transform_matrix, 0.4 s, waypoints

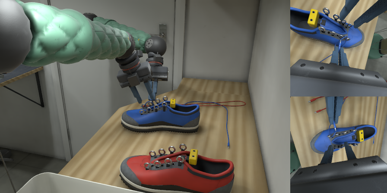R 733 203 121, 33 18 -93, 94 2 34, 36. L 745 288 87, 0 -56 -83, -100 0 0, 4. Base. Camera 862 -610 467, -15 91 -38, 99 15 -1
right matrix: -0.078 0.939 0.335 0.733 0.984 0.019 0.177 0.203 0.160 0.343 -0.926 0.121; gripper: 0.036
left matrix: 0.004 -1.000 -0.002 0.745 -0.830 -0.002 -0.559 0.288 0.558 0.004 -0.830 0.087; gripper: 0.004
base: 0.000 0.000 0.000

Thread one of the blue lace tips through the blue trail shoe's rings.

right matrix: -0.077 0.939 0.335 0.733 0.984 0.018 0.177 0.203 0.160 0.343 -0.926 0.122
left matrix: 0.003 -1.000 -0.001 0.746 -0.830 -0.002 -0.558 0.287 0.558 0.002 -0.830 0.084; gripper: 0.000
